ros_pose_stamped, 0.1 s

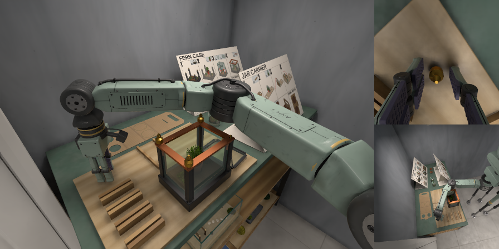R 779 236 31, 1 0 -100, 82 -57 1, 36. Base. Camera 312 295 444, 66 -53 -53, -63 -77 -1
pose: {position: {x: 0.7793, y: 0.2365, z: 0.0308}, orientation: {x: 0.886, y: 0.463, z: 0.002, w: 0.003}}
gripper: {position: 0.0363}
base: {forward: 0.0000, left: 0.0000, turn_left: 0.000}

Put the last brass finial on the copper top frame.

pose: {position: {x: 0.7796, y: 0.2366, z: 0.0306}, orientation: {x: 0.886, y: 0.463, z: 0.002, w: 0.003}}
gripper: {position: 0.0003}
base: {forward: 0.0000, left: -0.0001, turn_left: 0.000}
